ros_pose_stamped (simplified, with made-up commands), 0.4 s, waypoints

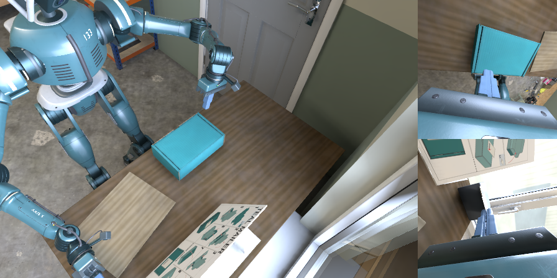R 737 -354 92, 100 1 -9, 9 0 100, 0. L 485 263 180, 0 -26 -96, -1 -96 26, 0. Base. Camera 956 -264 986, -37 43 -82, 71 70 5
right_pose: {position: {x: 0.7368, y: -0.3540, z: 0.0921}, orientation: {x: 0.521, y: 0.525, z: 0.480, w: 0.472}}
right_gripper: {position: 0.0002}
left_pose: {position: {x: 0.4846, y: 0.2634, z: 0.1799}, orientation: {x: 0.991, y: -0.004, z: 0.001, w: 0.133}}
left_gripper: {position: 0.0000}
base: {forward: 0.0000, left: 0.0000, turn_left: 0.000}

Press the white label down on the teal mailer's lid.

right_pose: {position: {x: 0.6010, y: -0.3371, z: 0.1342}, orientation: {x: 0.542, y: 0.544, z: 0.459, w: 0.446}}
right_gripper: {position: 0.0001}
left_pose: {position: {x: 0.4847, y: 0.2634, z: 0.1798}, orientation: {x: 0.991, y: -0.004, z: 0.001, w: 0.132}}
left_gripper: {position: 0.0001}
